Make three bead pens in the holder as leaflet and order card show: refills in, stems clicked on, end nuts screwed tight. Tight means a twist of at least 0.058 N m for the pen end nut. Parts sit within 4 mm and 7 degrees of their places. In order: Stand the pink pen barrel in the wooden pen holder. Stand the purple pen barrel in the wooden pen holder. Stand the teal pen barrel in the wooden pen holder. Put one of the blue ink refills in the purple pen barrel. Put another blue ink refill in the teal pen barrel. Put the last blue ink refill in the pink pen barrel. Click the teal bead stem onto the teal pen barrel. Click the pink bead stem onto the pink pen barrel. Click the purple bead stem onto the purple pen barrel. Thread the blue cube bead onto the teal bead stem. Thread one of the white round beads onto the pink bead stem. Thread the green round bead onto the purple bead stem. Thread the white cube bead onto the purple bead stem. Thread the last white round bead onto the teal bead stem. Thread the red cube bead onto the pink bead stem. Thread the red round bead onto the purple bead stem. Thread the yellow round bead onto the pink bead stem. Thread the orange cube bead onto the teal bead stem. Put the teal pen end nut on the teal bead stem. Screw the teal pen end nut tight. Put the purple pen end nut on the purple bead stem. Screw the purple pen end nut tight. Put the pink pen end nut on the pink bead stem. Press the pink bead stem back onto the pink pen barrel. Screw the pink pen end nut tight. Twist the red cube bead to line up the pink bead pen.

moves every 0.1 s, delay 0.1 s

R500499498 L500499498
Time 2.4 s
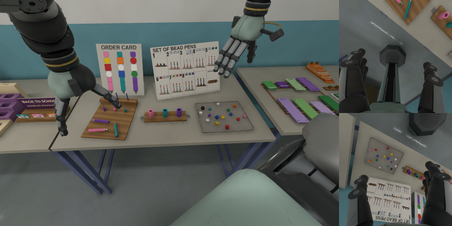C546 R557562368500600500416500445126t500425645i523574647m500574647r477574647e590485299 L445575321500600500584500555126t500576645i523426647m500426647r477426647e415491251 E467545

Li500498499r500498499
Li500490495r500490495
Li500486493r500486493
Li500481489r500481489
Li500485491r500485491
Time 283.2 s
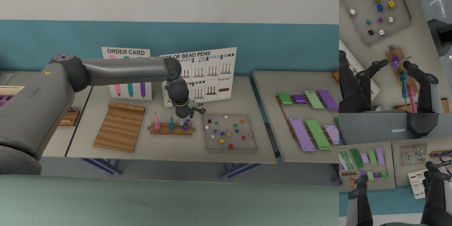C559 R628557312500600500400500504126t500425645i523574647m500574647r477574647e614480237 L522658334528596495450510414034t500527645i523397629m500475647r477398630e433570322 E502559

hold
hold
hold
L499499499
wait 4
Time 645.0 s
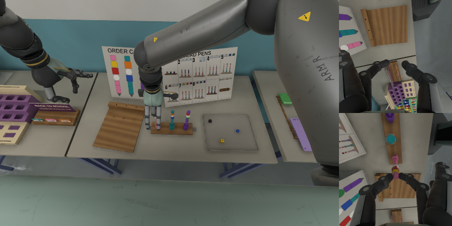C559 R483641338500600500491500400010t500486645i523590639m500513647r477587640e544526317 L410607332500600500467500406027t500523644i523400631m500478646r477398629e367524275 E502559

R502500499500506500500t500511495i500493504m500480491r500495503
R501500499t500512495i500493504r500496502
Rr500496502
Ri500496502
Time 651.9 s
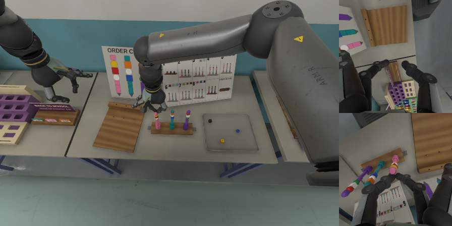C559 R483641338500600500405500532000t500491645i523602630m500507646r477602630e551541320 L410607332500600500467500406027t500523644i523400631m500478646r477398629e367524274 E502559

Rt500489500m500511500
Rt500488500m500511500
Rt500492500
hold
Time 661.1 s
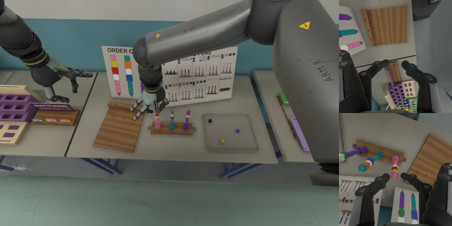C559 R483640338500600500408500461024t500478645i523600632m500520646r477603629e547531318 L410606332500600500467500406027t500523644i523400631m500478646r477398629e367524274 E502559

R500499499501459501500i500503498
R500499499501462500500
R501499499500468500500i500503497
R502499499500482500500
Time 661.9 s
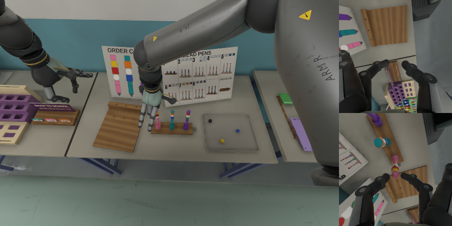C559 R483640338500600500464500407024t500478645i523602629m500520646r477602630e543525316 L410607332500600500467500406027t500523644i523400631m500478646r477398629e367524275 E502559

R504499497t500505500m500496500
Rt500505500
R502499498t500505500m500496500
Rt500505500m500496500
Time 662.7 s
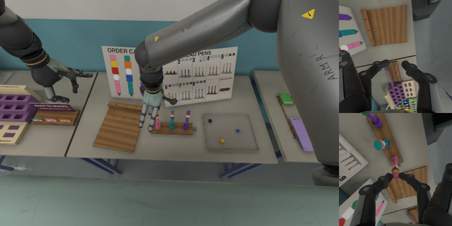C559 R484640337500600500463500407013t500485646i523603629m500515647r477601631e544524316 L410607332500600500467500406027t500523644i523400631m500478646r477398629e367524275 E502559

Rt500504498i500494505m500494498r500498502
Rt500504499i500496503r500499501
Rr500499501
Ri500501499
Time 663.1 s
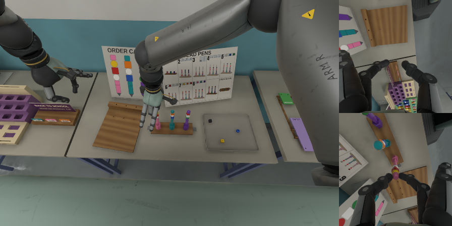C559 R484640337500600500463500407012t500485645i523596635m500515646r477598633e544525316 L410607332500600500467500406027t500523644i523400631m500478646r477398629e367524274 E502559

hold
hold
hold
hold
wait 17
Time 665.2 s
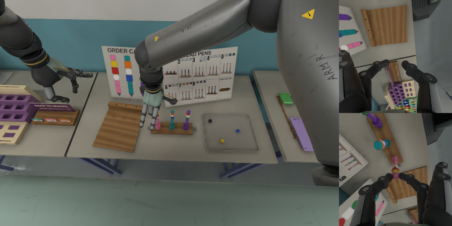C559 R484640337500600500463500407012t500485645i523592638m500515646r477597634e544525316 L410607332500600500467500406027t500523644i523400631m500478646r477398629e367524274 E502559

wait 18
Rt500506498m500490496
Rt500510496i500502498m500484493r500498502
R501499499500504500500t500513495i500500499m500480491r500496503
R501500499500512500500i500499501r500495504
R501500500500519499500r500495504
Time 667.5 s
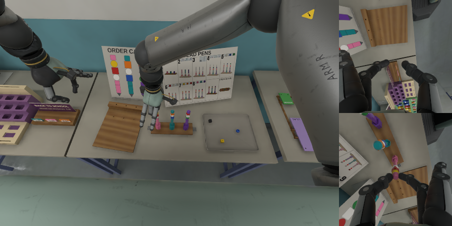C559 R484640337500600500461500408010t500486645i523590639m500514646r477595636e544525316 L410607332500600500467500406027t500523644i523400631m500478646r477398629e367524275 E502559

R500500500500522499500i500501500
R500501499500522500500r500497502
R501501499500522500500
R501501499500522500500i500497502
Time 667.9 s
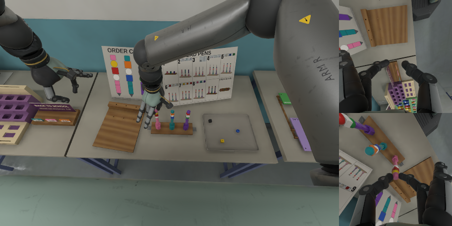C559 R484641338500600500435500424010t500486645i523589640m500514646r477589640e546528317 L410607332500600500467500406027t500523644i523400631m500478646r477398629e367524275 E502559

R501500499500522500500
R501500499500522500500
R501500499500523499500
R501500500500519499500
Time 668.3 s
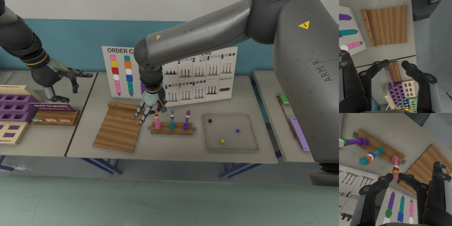C559 R484641338500600500414500449009t500486645i523587641m500513646r477587641e548532319 L410607332500600500467500406027t500523644i523400631m500478646r477398629e367524275 E502559

R500500499500509500500
R501499499500496500500
hold
hold
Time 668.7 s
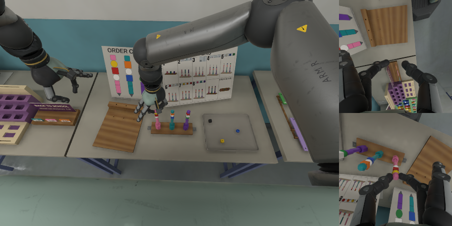C559 R483641338500600500408500462009t500486645i523586642m500513646r477587641e548533319 L410607332500600500467500406027t500523644i523400631m500478646r477398629e367524275 E502559

hold
hold
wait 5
R501500498500502500500
R502500498500504500500
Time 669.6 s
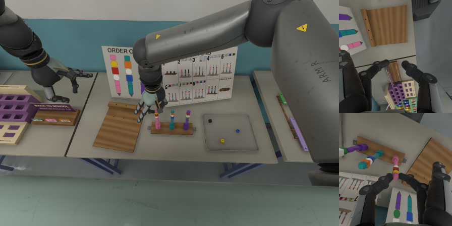C559 R484641338500600500408500460009t500486645i523586642m500513646r477587641e548533319 L410607332500600500467500406027t500523644i523400631m500478646r477398629e367524275 E502559

R502500498500505500500
R501500498500506500500
R501500498500508500500
R501499499500499500500
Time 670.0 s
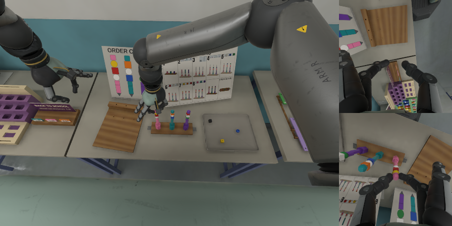C559 R484641337500600500406500466009t500486645i523586642m500513646r477587641e548534319 L410607332500600500467500406027t500523644i523400631m500478646r477398629e367524275 E502559

hold
hold
hold
hold
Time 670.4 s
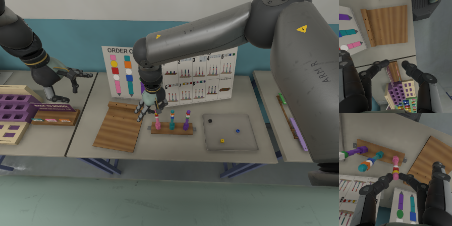C559 R484641337501600499406500465009t500486645i523586642m500513646r477587641e548534319 L410607332500600500467500406027t500523644i523400631m500478646r477398629e367524275 E502559

R501500498500503500500
R501500498500506500500
R501500498500507500500
R501500498500507500500
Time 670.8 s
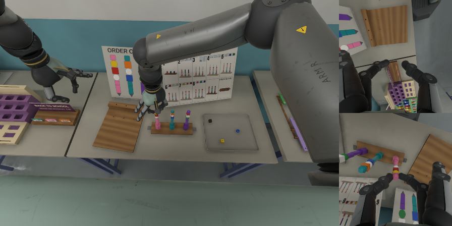C559 R484641337500600499404500470009t500486645i523586642m500513646r477587641e548534319 L410607332500600500467500406027t500523644i523400631m500478646r477398629e367524275 E502559

R501500498500506500500
R501500498500506500500
hold
R501500499
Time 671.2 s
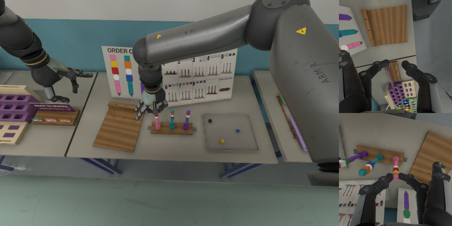C559 R484641337500600499402500479009t500486645i523586642m500513646r477587641e549535319 L410607332500600500467500406027t500523644i523400631m500478646r477398629e367524274 E502559

hold
hold
hold
R501500499500497500500t500506498m500490497r500501499
R501500499500493500500t500499500m500499500r500501500
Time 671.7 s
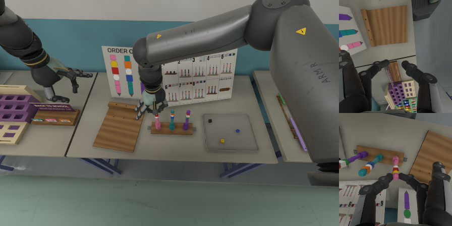C559 R484641337500600499402500478009t500486645i523586642m500513646r477587641e549536319 L410607332500600500467500406027t500523644i523400631m500478646r477398629e367524275 E502559

Rm500501500
R501500499501500500500r500501499
R501501499501508500500t500499500m500501500
R501502499501514501500
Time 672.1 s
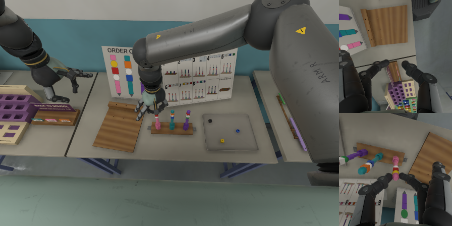C559 R484641337501600500403501475013t500484645i523586642m500515646r477587641e548535319 L410607332500600500467500406027t500523644i523400631m500478646r477398629e367524275 E502559

R501505499500510501500t500495500i500501499m500505500r500501499
R501508499t500490500i500508494m500510500r500508495
R501509499i500512491m500508500r500512492
R501508499501500500500t500495499i500511492m500504500r500511492
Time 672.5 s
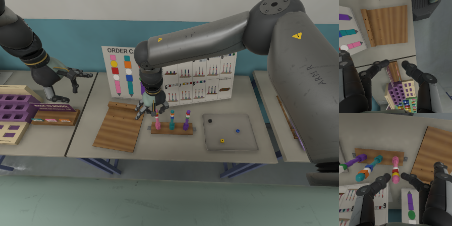C559 R483643337500600500401500486022t500480645i523588640m500520646r477589640e549538320 L410607332500600500467500406027t500523644i523400631m500478646r477398629e367524274 E502559

R501507499i500509493
R501506498i500506495r500505496
R502505498r500503497
R502504499
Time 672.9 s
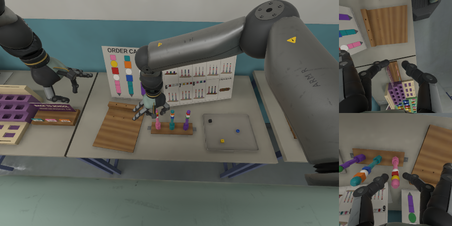C559 R483647337500600500401500487031t500475644i523601631m500524646r477600631e549541320 L410607332500600500467500406027t500523644i523400631m500478646r477398629e367524274 E502559

R501502499r500503497
hold
R501499499
hold
Rm500499500r500503497
R500499499500497500500t500504500m500495500e495496499
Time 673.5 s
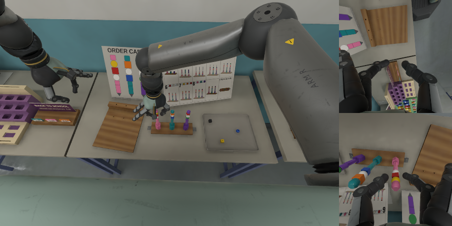C559 R483648337500600500401500486031t500475644i523602630m500524646r477600632e548541320 L410607332500600500467500406027t500523644i523400631m500478646r477398629e367524274 E502559

R499499500500495500500t500507500m500492500
R499499499500496500500t500510500m500490500r500503497
Rt500501500i500499501m500497499r500502498
R501499499t500502500i500496503m500496499r500501499
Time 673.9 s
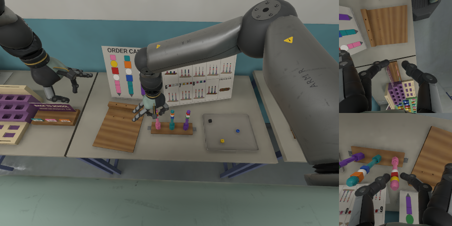C559 R483648338500600500402500482021t500479644i523602629m500518646r477599632e547540320 L410607332500600500467500406027t500523644i523400631m500478646r477398629e367524274 E502559

Rt500502500i500495504m500497499r500499500
Ri500494504
Ri500495504
Rm500497500r500502498
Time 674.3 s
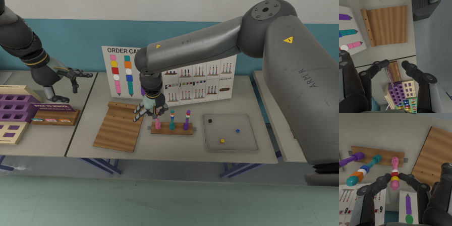C559 R483648338500600500402500481014t500482645i523597633m500514646r477595635e547540320 L410607332500600500467500406027t500523644i523400631m500478646r477398629e367524274 E502559

Ri500498502
Rm500497499
Rt500503499i500499501m500497499r500504497
hold
hold
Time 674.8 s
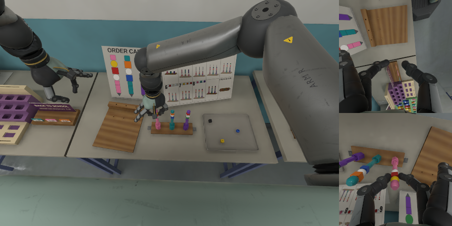C559 R483648338500600500402500481013t500482645i523594636m500513646r477593637e547540320 L410607332500600500467500406027t500523644i523400631m500478646r477398629e367524274 E502559

R501499499500503500500
R501499499500506500500
R501500499500508500500
R501500498500509500500
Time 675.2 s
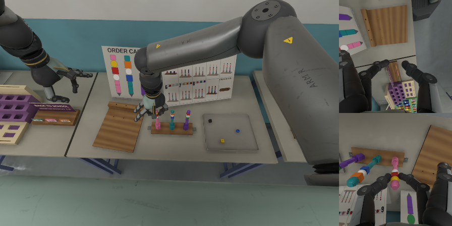C559 R483648338500600500401500486013t500483645i523593637m500513646r477596635e547540320 L410607332500600500467500406027t500523644i523400631m500478646r477398629e367524274 E502559

R501499498500509500500
R501499498500509500500
R501500499500509500500
R501500499500509500500
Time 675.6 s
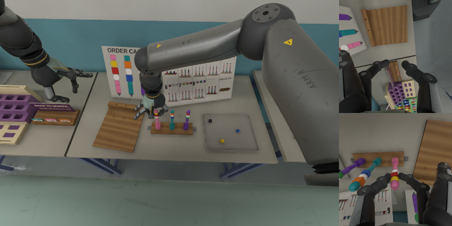C559 R483648337500600500400500498013t500483645i523593637m500513646r477596635e548542320 L410607332500600500467500406027t500523644i523400631m500478646r477398629e367524274 E502559

R501499499500507500500
R501499499500505500500
R501499499500500500500
hold
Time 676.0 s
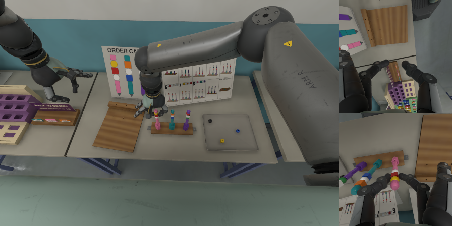C559 R483648338500600500400500510013t500483645i523593637m500514646r477596635e548543320 L410607332500600500467500406027t500523644i523400631m500478646r477398629e367524274 E502559

hold
hold
hold
R501500499500493500500
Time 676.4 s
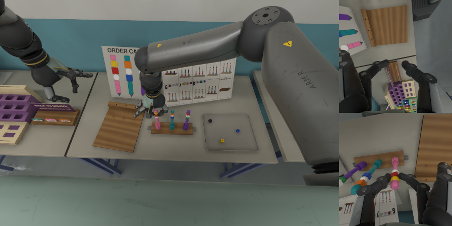C559 R483648338500600500400500508013t500483645i523593637m500514646r477596635e548543320 L410607332500600500467500406027t500523644i523400631m500478646r477398629e367524274 E502559

R501500498500486500500t500505499m500491497
R501500498501484501500t500509497i500498501m500486494r500499501
R501500499501485501500t500510496i500496503m500484493r500496503
R501500499500491500500t500510496i500494504r500495504
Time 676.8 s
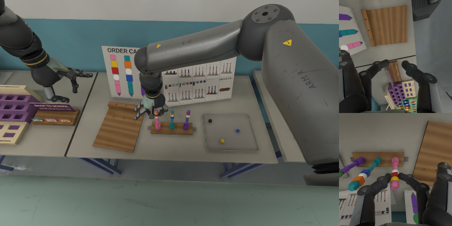C559 R483648337500600500400500495012t500483645i523593637m500513646r477596635e548542320 L410607332500600500467500406027t500523644i523400631m500478646r477398629e367524274 E502559

Ri500494504r500495503
Ri500496502
Ri500497502r500498501
Ri500497502
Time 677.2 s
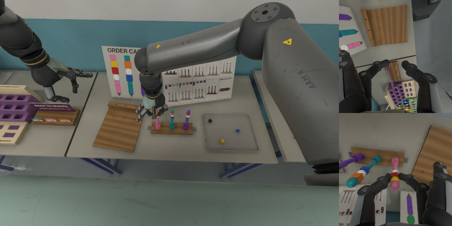C559 R483648338500600500401500484011t500484644i523586641m500513646r477588641e547541320 L410607332500600500467500406027t500523644i523400631m500478646r477398629e367524275 E502559

hold
Ri500499500
hold
hold
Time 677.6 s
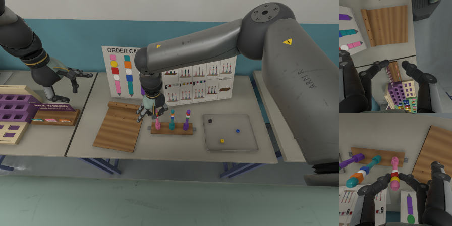C559 R483648337500600500401500484011t500484644i523583643m500513646r477584643e547541320 L410607332500600500467500406027t500523644i523400631m500478646r477398629e367524275 E502559

R501499499500505500500i500497501
R501500499500509500500
R501500499500511500500i500496502
R501500499500511500500i500496502
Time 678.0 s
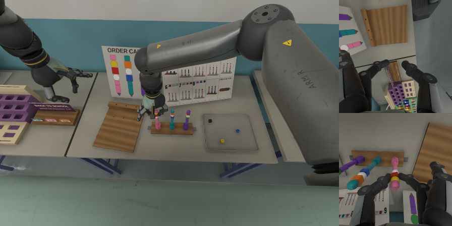C559 R483648338500600500400500493011t500484644i523581644m500513646r477584643e548542320 L410607332500600500467500406027t500523644i523400631m500478646r477398629e367524275 E502559

R501500499500511500500
R501500499500510500500
R501500499500509500500
R501500499500509500500
